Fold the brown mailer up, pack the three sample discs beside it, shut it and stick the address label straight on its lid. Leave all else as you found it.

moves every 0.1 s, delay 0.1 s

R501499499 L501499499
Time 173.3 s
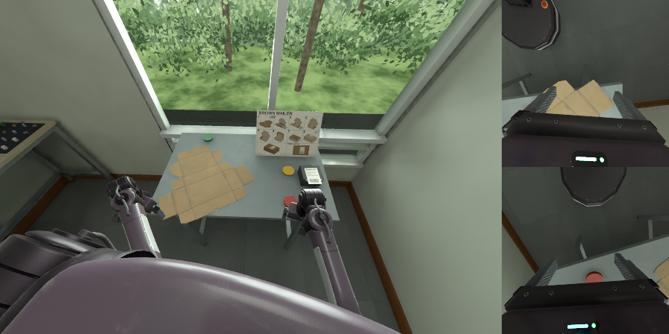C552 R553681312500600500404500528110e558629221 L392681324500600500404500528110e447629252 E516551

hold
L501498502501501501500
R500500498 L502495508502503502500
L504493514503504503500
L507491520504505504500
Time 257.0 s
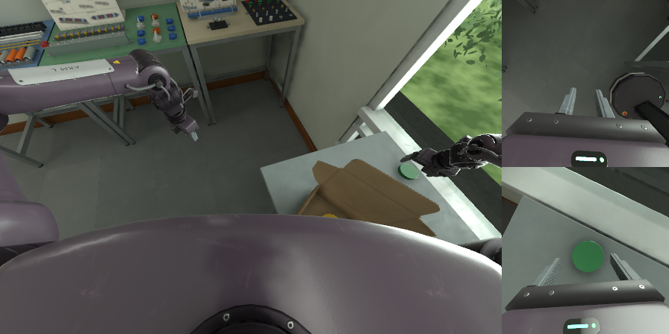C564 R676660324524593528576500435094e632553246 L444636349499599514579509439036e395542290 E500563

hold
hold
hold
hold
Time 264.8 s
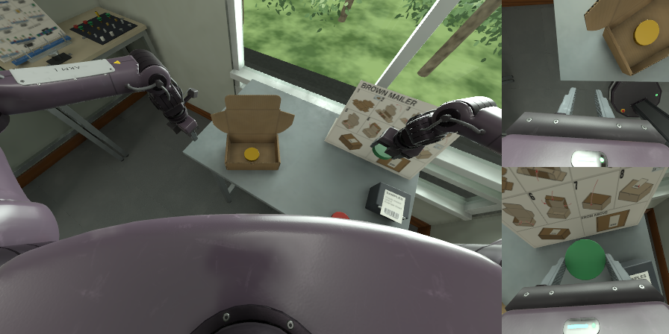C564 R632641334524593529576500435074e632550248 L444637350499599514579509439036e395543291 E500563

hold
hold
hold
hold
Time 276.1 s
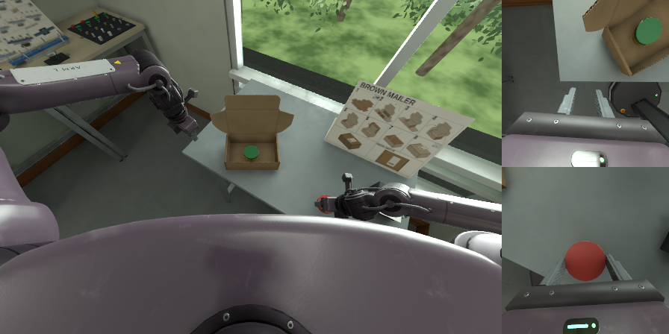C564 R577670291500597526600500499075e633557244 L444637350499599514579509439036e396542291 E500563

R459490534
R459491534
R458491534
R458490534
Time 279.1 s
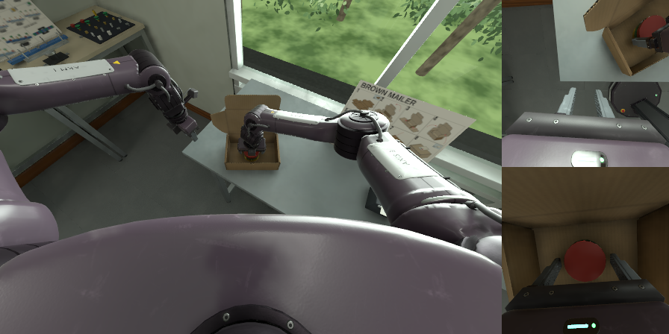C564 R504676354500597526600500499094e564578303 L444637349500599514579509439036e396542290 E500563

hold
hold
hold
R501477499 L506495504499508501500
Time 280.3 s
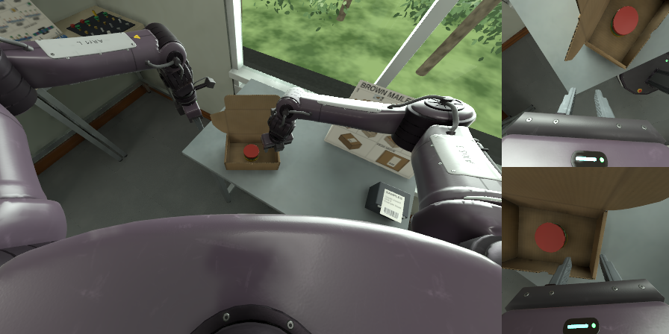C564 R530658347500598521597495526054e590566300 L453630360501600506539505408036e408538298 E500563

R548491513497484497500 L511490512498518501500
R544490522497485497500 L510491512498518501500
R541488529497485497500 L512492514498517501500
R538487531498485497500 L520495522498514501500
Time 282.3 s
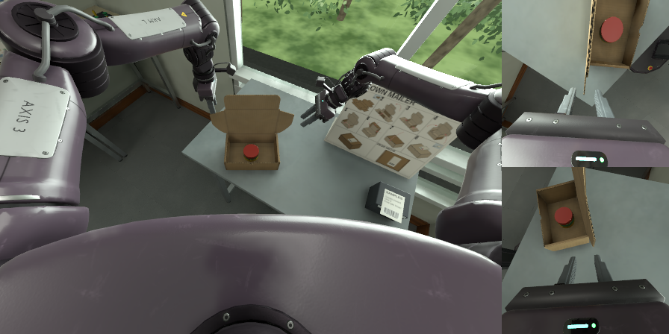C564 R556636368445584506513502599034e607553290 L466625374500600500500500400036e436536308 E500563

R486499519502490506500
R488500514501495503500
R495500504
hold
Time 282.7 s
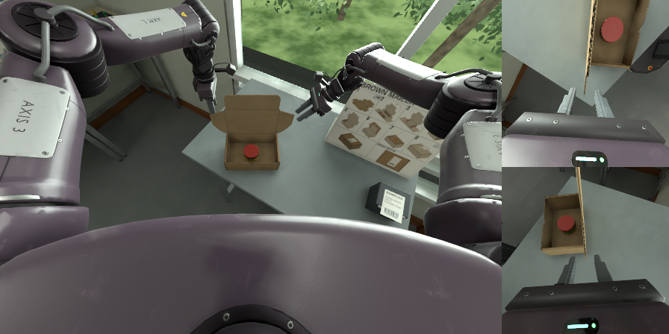C564 R552636374439579500501501600034e596554298 L466625374500600500500500400036e436536307 E500563

hold
hold
hold
R497500498
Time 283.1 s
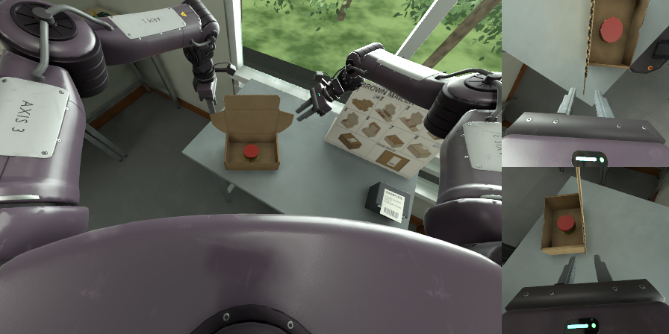C564 R552636374439579500501500600034e596554299 L466625374500600500500500400036e435536308 E500563

hold
R498499497
hold
hold
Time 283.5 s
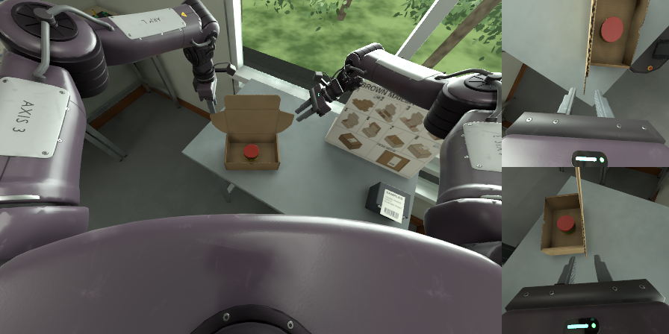C564 R552636374439579500501501600034e596554298 L466625374500600500500500400036e436536307 E500563

hold
R493506498 L499512498
R487514498501500501500 L499524498500501500500
R484518498 L498528498
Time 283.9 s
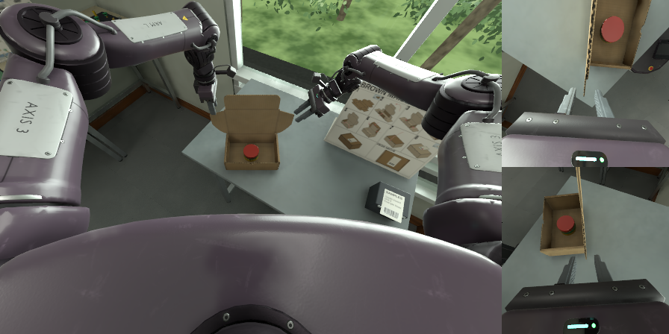C564 R550638374439579500501500600034e595554299 L466629374500600500499500400036e436537308 E500563

R486516498 L499524499
R491509497 L499515498
hold
hold
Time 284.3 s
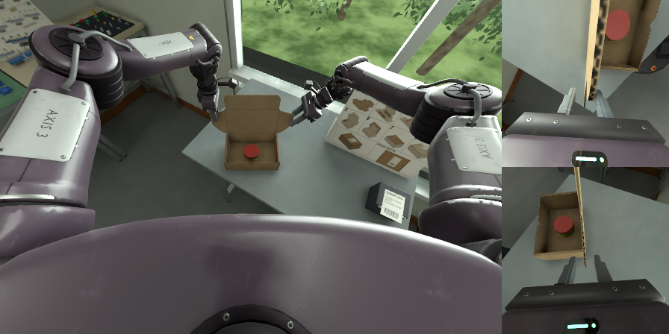C564 R546644374438579501501500600034e594559299 L466637374500600500499500400036e437543308 E500563

R500499497500500500466 L499498497501500500464
L499499498
hold
hold
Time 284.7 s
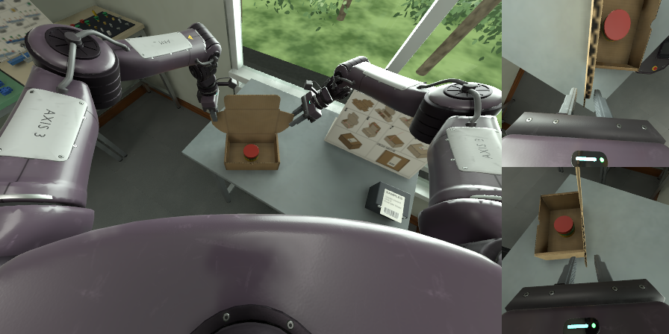C564 R546644374438579501501500600029e593559299 L466637375500600501499501400025e436543309 E500563

hold
hold
hold
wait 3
R499498498
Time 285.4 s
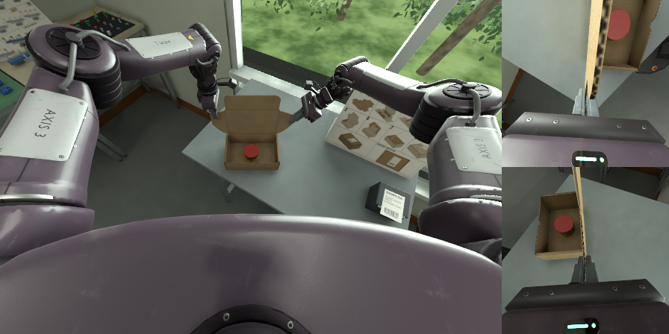C564 R546644374438579500501500600002e593559299 L466637374500600500499500400002e437543308 E500563

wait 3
Re490508504
Re487512504
Re486512505
Re484512505
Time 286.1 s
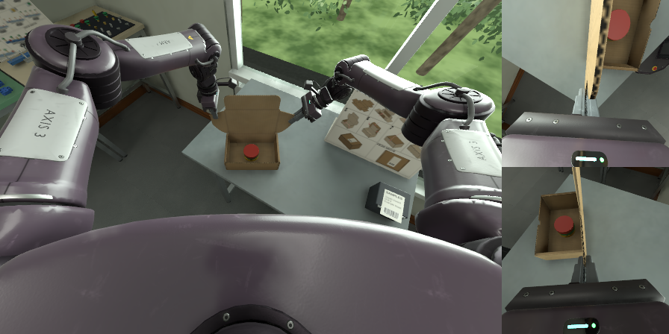C564 R546644374438579501501500600002e592561300 L466637374500600500499500400002e436543308 E500563

Re483511505
R498499496500501500500 L499499497500499500500
R498500492500506500500 L499499494500494500500
R498499488501511500500e532518476 L500499490501489500500
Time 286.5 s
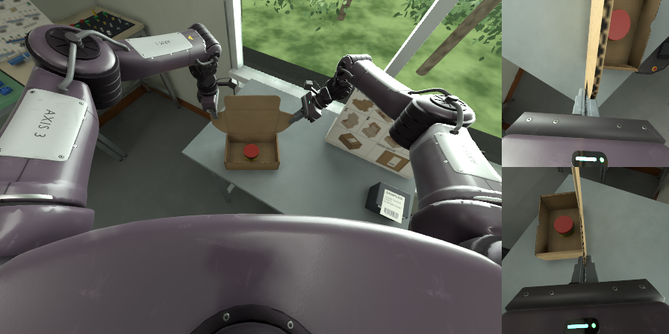C564 R546644373438579502503500600002e589565300 L466637374500600500501500400002e437543308 E500563

R498499486502514501500 L501500488502486499500
R497499486502516501500 L501500488502483499500
R496499487502518502500 L501500488502482499500
R495499489503519502500 L501500489502481499500
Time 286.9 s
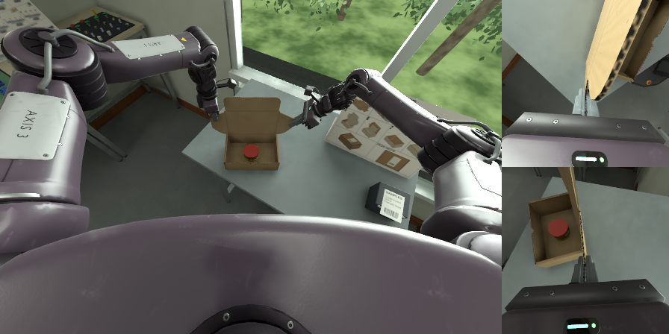C564 R545644369441579518526497597002e605573287 L466637370500600504523504403002e430543308 E500563

R495499490503518502500 L502500490502481498500
R494499490502518502500e511513478 L502500490502481498500
R493499490502518502500 L503501490502481498500
R493500490503518503500 L504501491502481498500
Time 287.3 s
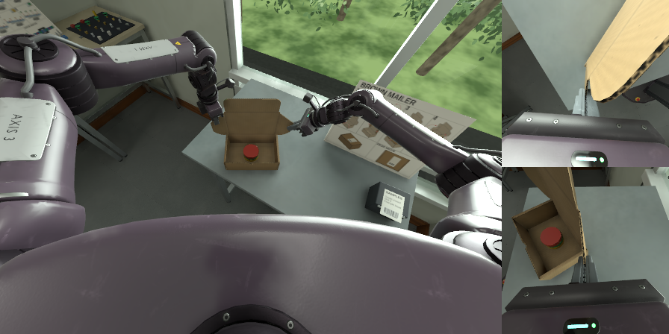C564 R544644365448577537552494585002e614578275 L467638367500600507550506414002e424544306 E500563

R493500491503518503500 L504501491502482498500
R492500491502518502500 L504501491502482498500
R492500492502518502500 L504501491502482498500
R492501492503518503500 L505501491502482497500
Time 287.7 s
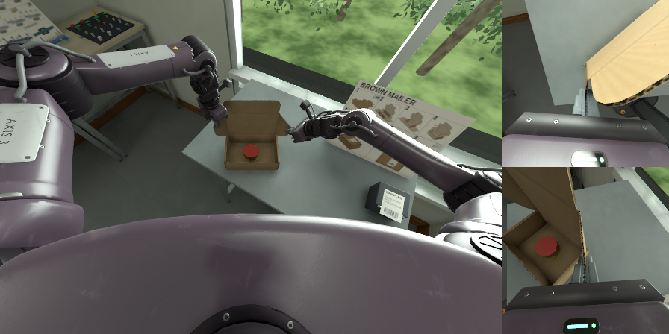C564 R542645361459574553574493566002e618581267 L469638364500599510573507432002e421546305 E500563

R491501493503517503500 L505502492503482497500
R491501493503517503500 L505502492503482497500
R491501493503518503500 L506502493503482497500
R491501494503518503500 L506502493503482497500
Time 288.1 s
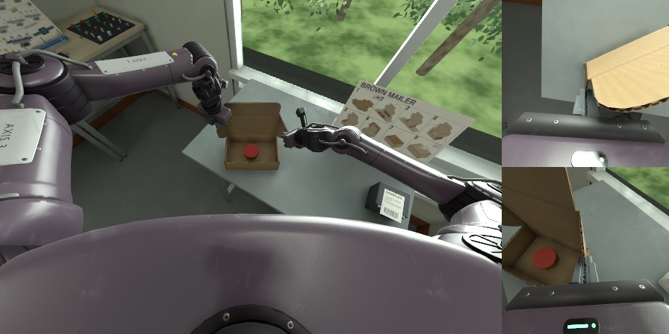C564 R539646358474570566590494543002e617586263 L472639361500599514589507455002e418549304 E500563

R490501495503517503500 L505502494503482497500
R490502495504517503500 L506502494503482497500e501503500
R490502496504517504500 L506502494504482496500
R490502496505517504500 L506502493505482496500
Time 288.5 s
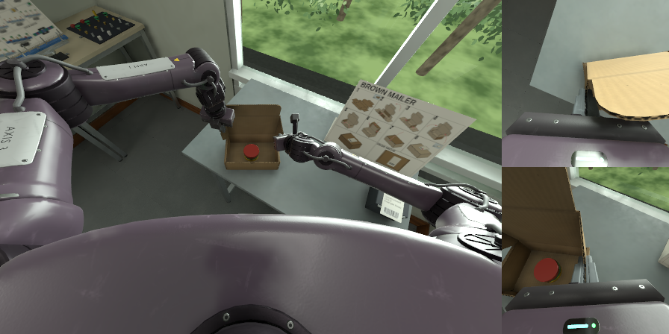C564 R535646356490566575599497516002e613592263 L475639358500598519598504481002e417550304 E500563

R490503495506515504500 L505504493507484496500
R491506493509511503500 L504507491509488497500
R494508492512508502500 L502508489512492497500
R496510491515504501500 L501511487516496498500
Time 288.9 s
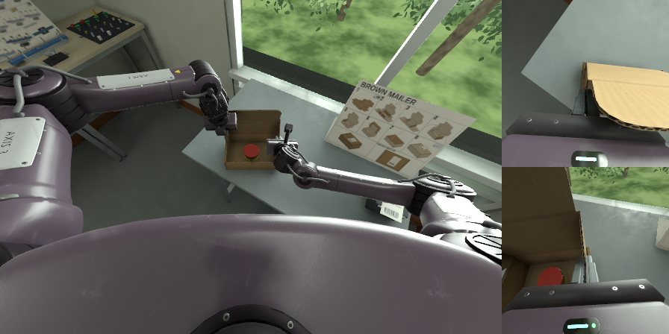C564 R532649354504556583600502494002e607594270 L477641355500595530600499503002e414553303 E500563

R498512491518501500500 L500513486518499499500
R500513491519499499500 L499515485519501500500
R501513491519497497500e477523493 L499516486519502501500
R502513493518496496500e480525484 L498516488518504502500
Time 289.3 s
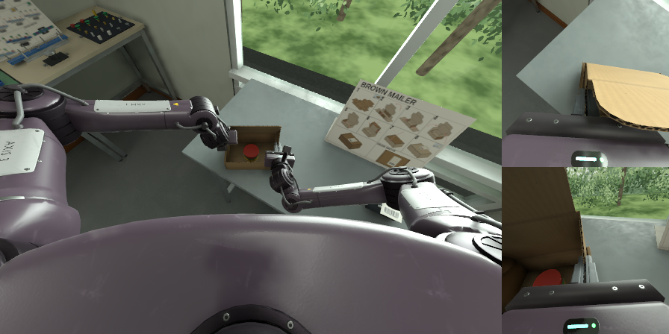C564 R532654351504532595600504494002e597597278 L477647350500583555600497504002e408558299 E500563

R502512494516496496500e483523482 L498515489515505503500
R501507496510498497500 L498509493509503502500
hold
hold
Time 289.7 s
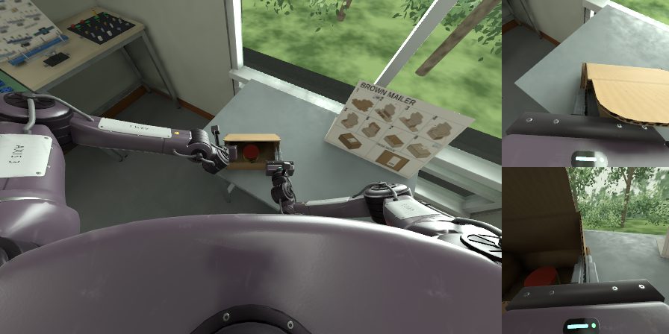C564 R532659349501514599600500499002e590606272 L476652347501571570600500499002e406561298 E500563

hold
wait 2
R500499501
hold
hold
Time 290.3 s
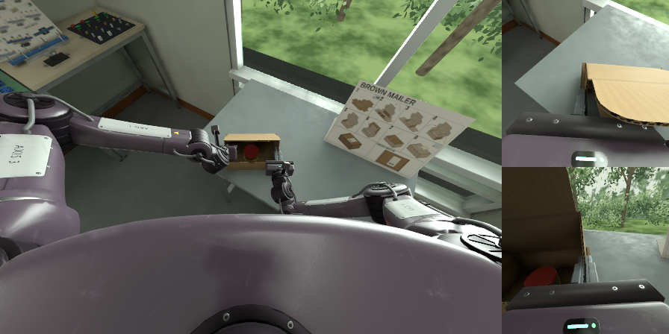C564 R532659349501514599600500499002e590606272 L476652347501571570600500499002e406561298 E500563

R501498500 L500500499499500500522
hold
hold
hold
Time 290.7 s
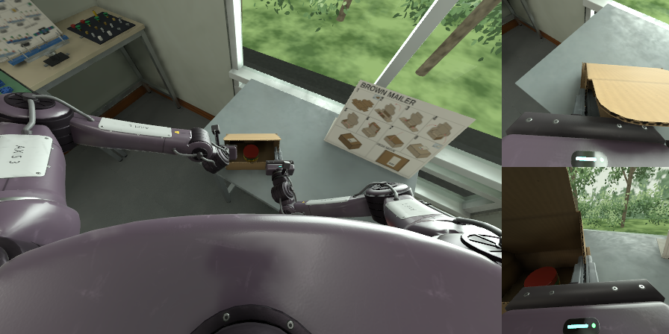C564 R532659349501515599600500499002e591606272 L476652347500572570600501499002e407561298 E500563

hold
R500499499
hold
L500490491499497498500
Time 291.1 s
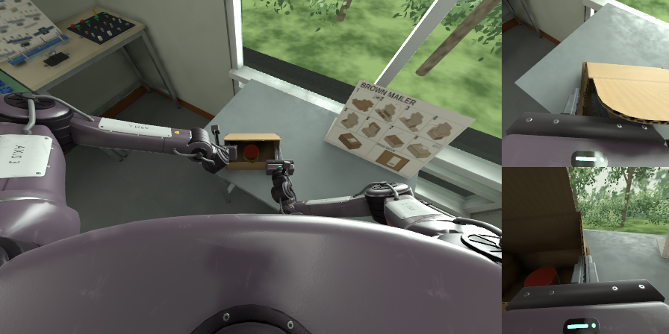C564 R533659349501515599600500499002e591606272 L476653347501572569600500499024e406561298 E500563

R500499499501500500500 L498475479498493496500
L492471481497489495500
L485477493496486494500e494507494
L481483502495484493500
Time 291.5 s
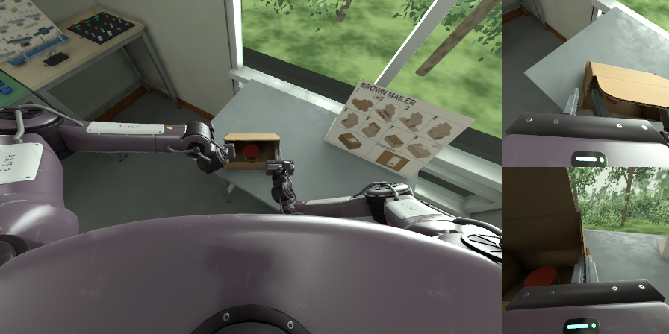C564 R533659350501515599600500499002e591606272 L474644341497575566599494511024e403564294 E500563

L481484505494484492500
L481485505494484493500
L482484504494483493520e499486503
L487483504494483492500e503477506
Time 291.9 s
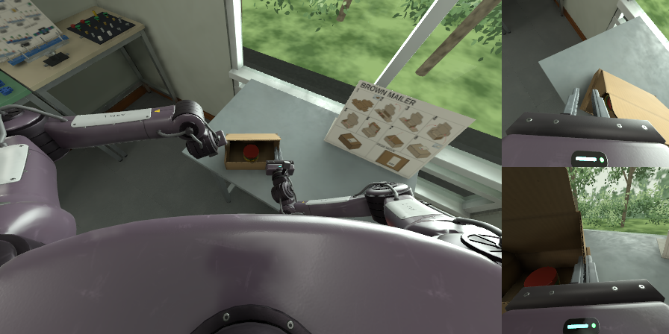C564 R533659349501515599600500499002e591606272 L466637343491581558592485535024e400564292 E500563

L495482505495484493500e508472511
L503482505495484493500e514472514
L509481506494484493500e519471515
L511480506494484492500e519472513
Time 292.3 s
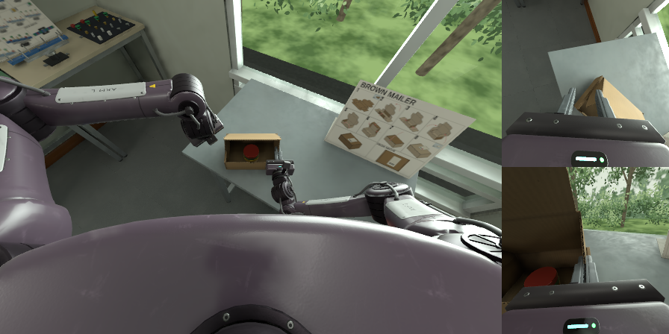C564 R533659349501515599600500499002e591606272 L464629346488587548578478559044e403552296 E500563

L512480506494484492500e517472509
L513483505494484492500e521473509
L517485504495484493500e522474508
L524490502495484493500e526478509
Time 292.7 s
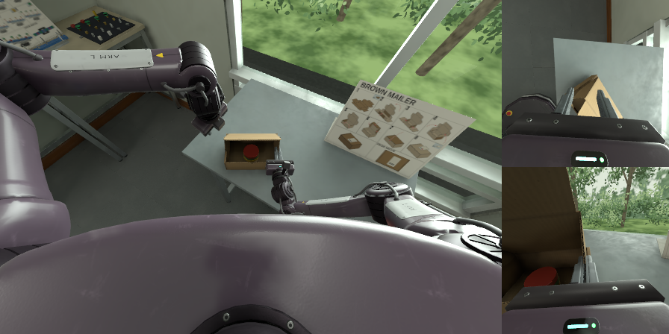C564 R533659349501515599600500499002e591606272 L470621349488592537558476578044e411539300 E500563

L532498500494484492500e533483511
L537503498494484492500e537487511
L540505497495485492500e538490509
L540505497495485492500e537492507
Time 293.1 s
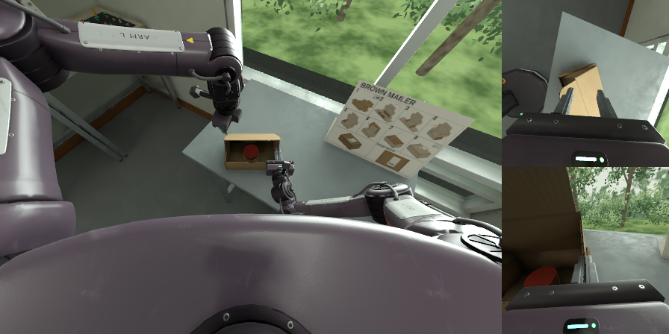C564 R532659349501515599600500499002e590606272 L485621349491596526534478591044e424531304 E500563

L540505498495484492500e535497506
L540504498495484492500e532505506
L540505497495485492500
L529504498496489494500
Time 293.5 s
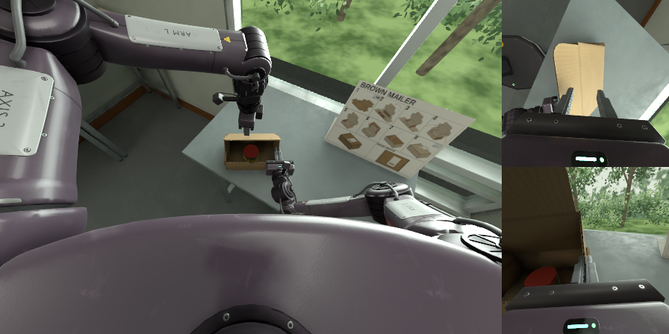C564 R532659349501515599600500499002e590606272 L502624348497599517509483598044e439530307 E500563

L511501498
L501499498500499499500
hold
hold
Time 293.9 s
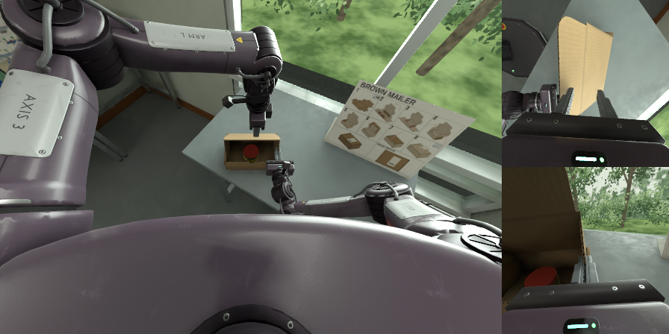C564 R532659349501515599600500499002e590606272 L508624348500599514501486599044e444533308 E500563

hold
L499511492502500500500
L499522485504500500500
L499524487509500500500
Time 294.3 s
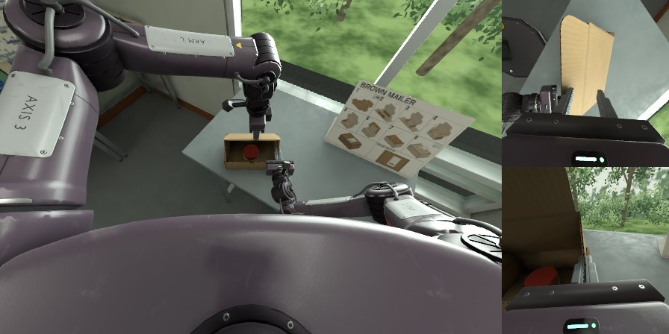C564 R532659349501514599600500499002e590606272 L508628346500599516501484599044e444534308 E500563

L499522493515500500500
L498519498517500500500
L498516503516500500500
L499518506510500500500e506507501
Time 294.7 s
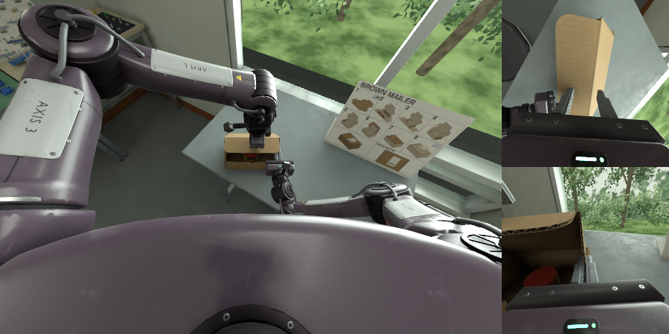C564 R532659350501514599600500499002e590606272 L508636344500593536501464593044e442538309 E500563

L499521508502500500500
L499518510493500500500
L499513510486500500500
L498508509484500500500
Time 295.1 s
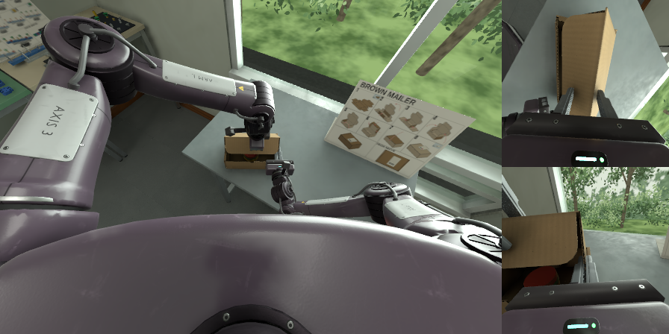C564 R533659350501514599600500499002e590606272 L508643347500594533501467594044e444541310 E500563

L498508508483500500500
L498507507483500500500
L499507506484500500500
L499507504490500500500
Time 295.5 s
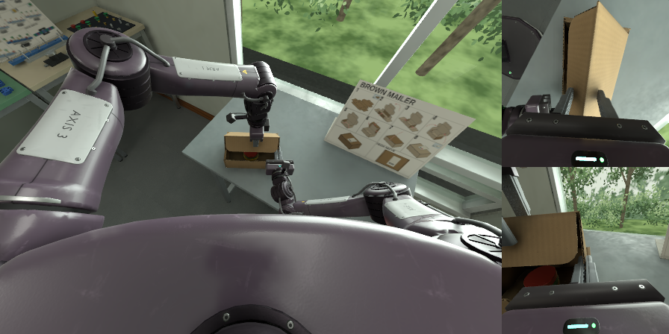C564 R533659350502514599600499498002e590606272 L508644350500600508501492600045e449544310 E500563

L499505502496499500500
hold
hold
R498498498501499501522 L498502498501500499495
